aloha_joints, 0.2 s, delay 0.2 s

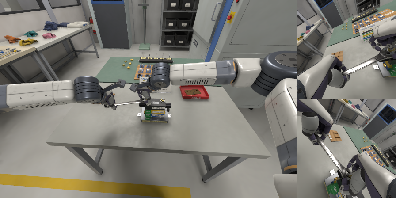R joints 103 27 -104 104 70 -55 57, 555 4 126, -3 1 -100, 87 50 -2, 21, tips 17 22 107, 17 71 108, 6 45 63, -10 43 56, -22 42 51. L joints 100 50 -101 125 57 -76 99, 518 148 128, 2 -18 -98, -97 -25 2, 0, tips 12 -41 122, 18 -47 122, 7 -45 63, -11 -44 56, -22 -42 51. Torso joints 556. Base. Head -2 43. Camera 133 -4 532, 73 -3 -68, -4 -100 0
[1.746, 0.868, -1.759, 2.175, 0.991, -1.326, 1.729, 0.00, 0.012, -0.041, 0.122, 0.018, -0.047, 0.122, 0.007, -0.045, 0.063, -0.011, -0.044, 0.056, -0.022, -0.042, 0.051, 1.791, 0.469, -1.820, 1.811, 1.224, -0.960, 0.996, 0.22, 0.017, 0.022, 0.107, 0.017, 0.071, 0.108, 0.006, 0.045, 0.063, -0.010, 0.043, 0.056, -0.022, 0.042, 0.051, 0.556, 0.000, 0.000, 0.000, -0.043, 0.749]

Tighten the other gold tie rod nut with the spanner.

[1.759, 0.820, -1.765, 2.196, 0.996, -1.393, 1.856, 0.00, 0.023, -0.077, 0.102, 0.025, -0.017, 0.100, 0.006, -0.045, 0.063, -0.011, -0.044, 0.055, -0.022, -0.041, 0.051, 1.786, 0.501, -1.818, 1.811, 1.256, -0.921, 0.888, 0.06, 0.019, 0.040, 0.100, 0.020, 0.055, 0.101, 0.006, 0.045, 0.063, -0.011, 0.043, 0.056, -0.022, 0.042, 0.051, 0.555, 0.000, 0.000, 0.000, -0.043, 0.749]
